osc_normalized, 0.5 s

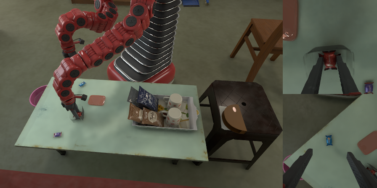R 509 -8 149, 2 1 -100, 0 100 1, 80. L 651 197 28, 0 0 -100, 52 85 0, 30. Camera 699 818 870, -40 -46 -79, -76 65 0

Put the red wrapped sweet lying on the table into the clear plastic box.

[0.000, -0.001, 0.000, 0.000, 0.000, 0.000, -1.00, 0.000, -0.005, 0.004, 0.000, 0.000, 0.000, -0.12]
